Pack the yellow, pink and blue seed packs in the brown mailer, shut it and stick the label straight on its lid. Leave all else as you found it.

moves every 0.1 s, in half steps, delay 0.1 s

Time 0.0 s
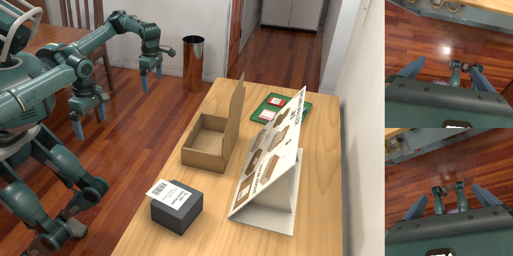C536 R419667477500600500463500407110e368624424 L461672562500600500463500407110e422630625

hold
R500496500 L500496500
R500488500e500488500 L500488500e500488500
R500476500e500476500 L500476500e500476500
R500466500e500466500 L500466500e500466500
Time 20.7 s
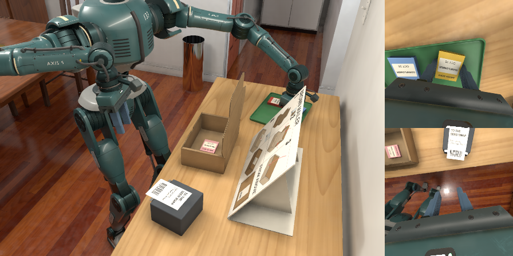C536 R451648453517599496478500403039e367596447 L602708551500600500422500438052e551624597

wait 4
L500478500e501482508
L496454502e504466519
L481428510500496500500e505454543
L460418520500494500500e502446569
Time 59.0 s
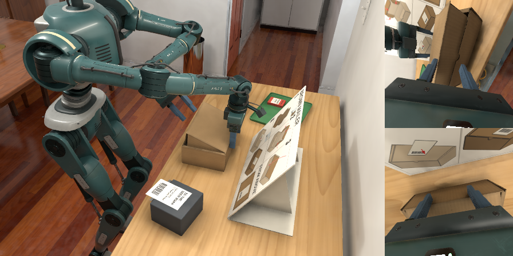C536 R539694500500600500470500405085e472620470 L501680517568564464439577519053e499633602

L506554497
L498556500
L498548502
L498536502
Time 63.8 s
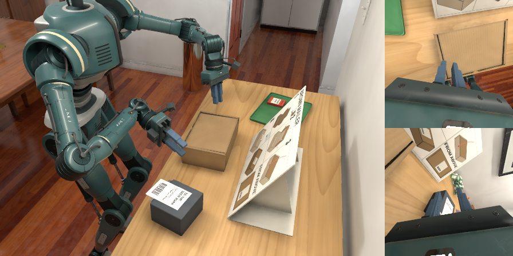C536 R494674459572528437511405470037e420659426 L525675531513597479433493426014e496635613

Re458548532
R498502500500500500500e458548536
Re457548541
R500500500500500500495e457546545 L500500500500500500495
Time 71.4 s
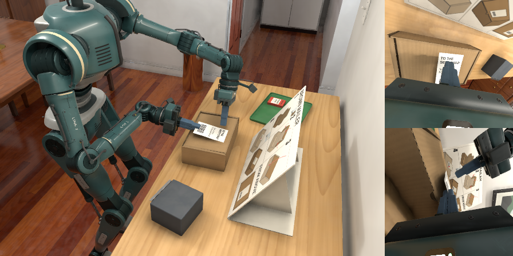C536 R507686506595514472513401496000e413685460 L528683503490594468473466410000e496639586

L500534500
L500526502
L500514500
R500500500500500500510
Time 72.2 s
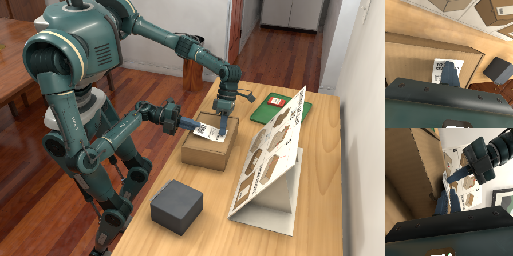C536 R507685506595514472513401496008e413685460 L528690501491594467472466410000e495642584

R483496504
R467494510 L500510502
R458494513 L500496502
R456494511500502500514 L496482504
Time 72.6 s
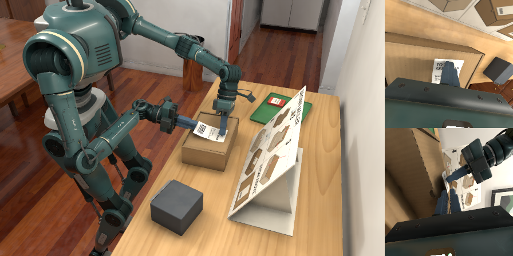C536 R503684507595514472513401496008e411686460 L528690501491594467472466410000e495642584

R456488495 L477478507
R458480477500500500536 L458488513
R454476459 L458504513e500510532
R450476442500500500540 L469516509
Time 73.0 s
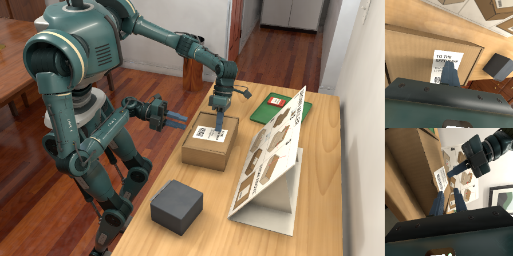C536 R494681506595514472513401496029e405686457 L523687503491594467473466410000e495642588

R456482429500500500534e458462425 L483522504
R464488422500502498540e463452419 L494524501
R471492418500502498540
R473494420500500500540
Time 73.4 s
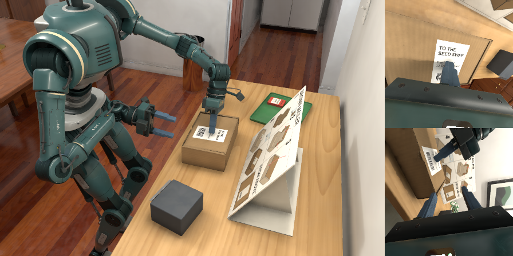C536 R484677491595514472513401496065e395678442 L519690504491594467472466410000e495644591

R477494433500500500536 L500496502
R483494450 L496482504
R493498473 L477478507
L458488511
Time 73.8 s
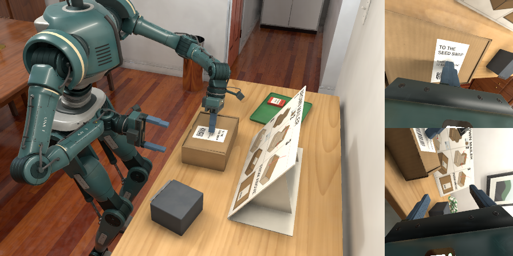C536 R479676476595514472513401496101e388665428 L518688504490594467473466410000e495644591

R500500500 L460506512
L471518511500500502500
L483522504
L494522501
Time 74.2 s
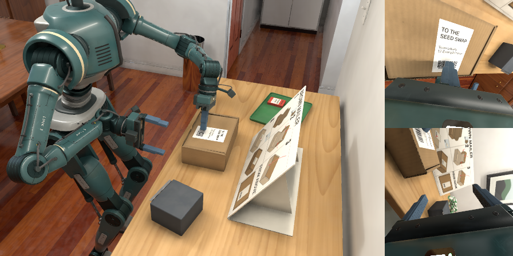C536 R479676475595514471513401496110e387664427 L511689507490594467473466410000e494646596

L500514500
hold
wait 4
R502502498
hold
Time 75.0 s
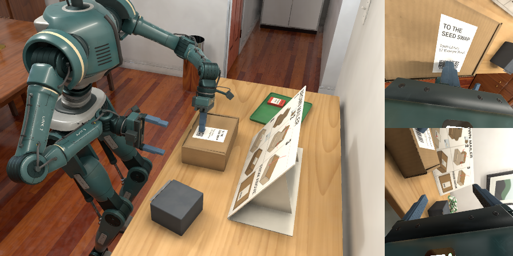C536 R478676475595514471513401496110e387665427 L510690507490594467473465410000e494647596

hold
hold
L500492500
L502470504502500500517
L503446527506500499500
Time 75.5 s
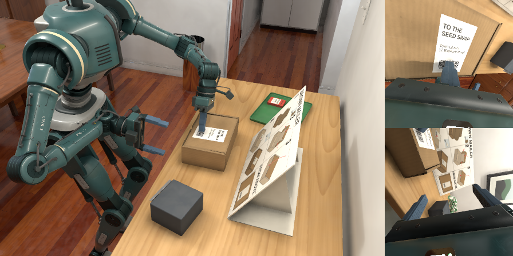C536 R479676475595514471513401496110e387664427 L510690507490594467473466410000e494647596

L504438555513500495540
L506446575517500494538e513460546
L506458589521500494540e510460553
L507462599523500494540
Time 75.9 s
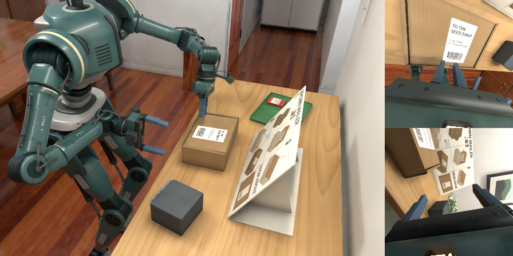C536 R479676475595514471513401496110e387664427 L511678517493597475472474408024e496640602

L507462599523500494540
L507464595521500494540
L508466591521500494540e496462554
L504472571517500496540e497460542
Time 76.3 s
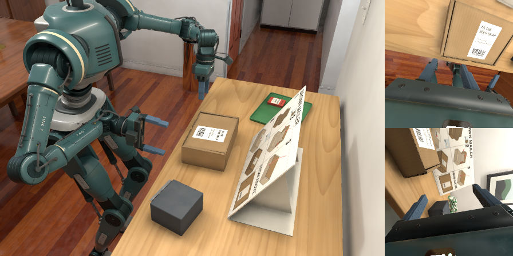C536 R479676475595514471513401496110e387665427 L512669539498600491472490405060e497633615

L503482549512500497540e499464526
R500500500 L501492524
hold
hold
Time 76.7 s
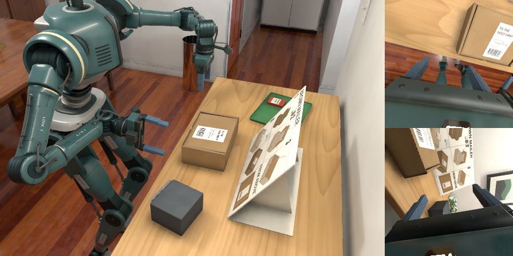C536 R479676475595514471513401496110e387665427 L512665550500600500472500404096e496626622

hold
hold
hold
hold
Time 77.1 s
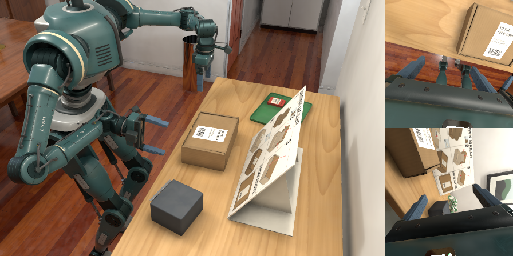C536 R479676475595514471513401496110e387665427 L512665550500600500472500404109e496626622

hold
hold
hold
hold
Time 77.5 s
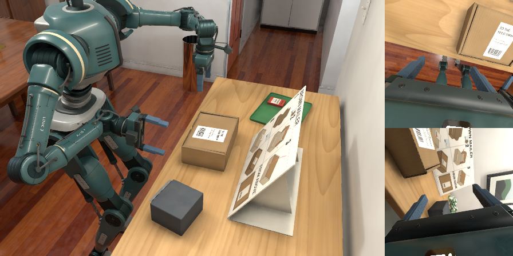C536 R479676475595514471513401496110e387665427 L512665550500600500472500404109e496626622

hold
hold
hold
hold
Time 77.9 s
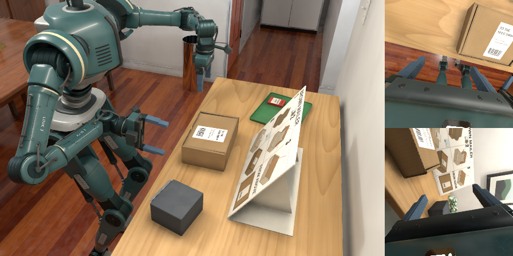C536 R479676475595514471513401496110e387665427 L512665550500600500472500404109e496626622

done
